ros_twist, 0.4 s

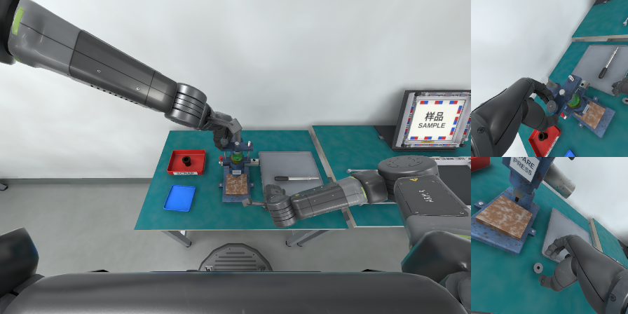R 327 -134 802, 0 0 -100, 99 -17 0, 44, tips 15 17 124, 24 76 126, 6 76 125, -10 40 66, -21 39 59. L 428 39 1059, 0 1 -100, -89 46 0, 30, tips 15 -25 125, 23 -69 126, 7 -69 126, -10 -40 66, -21 -39 59. Base. Head 0 52. Camera 69 0 1444, 61 0 -79, 0 -100 0

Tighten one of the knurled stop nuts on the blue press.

right_twist: {linear: {x: -0.001, y: -0.001, z: 0.000}, angular: {x: 0.00, y: 0.00, z: 0.00}}
right_gripper: {position: 0.044}
right_thumb: {thumb_x: 0.000, thumb_y: 0.000, thumb_z: 0.000}
right_index: {index_x: 0.000, index_y: 0.000, index_z: 0.000}
right_middle: {middle_x: 0.000, middle_y: 0.000, middle_z: 0.000}
right_ring: {ring_x: 0.000, ring_y: 0.000, ring_z: 0.000}
right_little: {little_x: 0.000, little_y: 0.000, little_z: 0.000}
left_twist: {linear: {x: -0.001, y: -0.004, z: 0.000}, angular: {x: -0.01, y: -0.02, z: 2.01}}
left_gripper: {position: 0.030}
left_thumb: {thumb_x: 0.000, thumb_y: 0.000, thumb_z: 0.000}
left_index: {index_x: 0.000, index_y: 0.000, index_z: 0.000}
left_middle: {middle_x: 0.000, middle_y: 0.000, middle_z: 0.000}
left_ring: {ring_x: 0.000, ring_y: 0.000, ring_z: 0.000}
left_little: {little_x: 0.000, little_y: 0.000, little_z: 0.000}
cmd_vel: {linear: {x: 0.000, y: 0.000}, angular: {z: 0.000}}
head: {pan: 0.00, tilt: 0.00}
